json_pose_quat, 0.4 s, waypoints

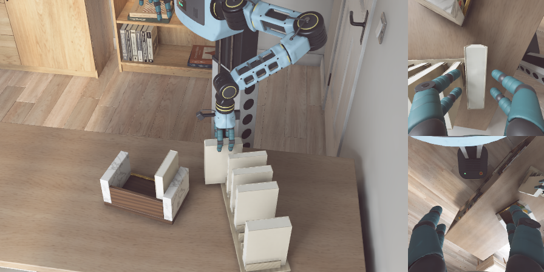R 282 46 507, 0 0 -100, 0 100 0, 112, tips 19 -66 131, 19 66 131, -19 66 131, -19 -66 131. L 265 447 192, 0 0 -100, -46 -89 0, 53, tips 19 34 131, 19 -34 131, -19 -34 131, -19 35 131. Base. Camera 1014 1473 1299, -42 -64 -65, -84 55 0
{"right": {"position": [0.282, 0.046, 0.507], "rotation": [0.001, 0.000, -1.000, 0.001], "gripper": 0.112, "thumb": [0.019, -0.066, 0.131], "index": [0.019, 0.066, 0.131], "middle": [-0.019, 0.066, 0.131], "ring": [-0.019, -0.066, 0.131]}, "left": {"position": [0.265, 0.447, 0.192], "rotation": [0.001, 0.971, -0.239, 0.001], "gripper": 0.053, "thumb": [0.019, 0.034, 0.131], "index": [0.019, -0.034, 0.131], "middle": [-0.019, -0.034, 0.131], "ring": [-0.019, 0.035, 0.131]}, "base": [0.000, 0.000, 0.000]}

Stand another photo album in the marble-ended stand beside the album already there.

{"left": {"position": [0.265, 0.447, 0.185], "rotation": [0.000, 0.971, -0.240, 0.002], "thumb": [0.019, 0.035, 0.131], "index": [0.019, -0.035, 0.131]}}
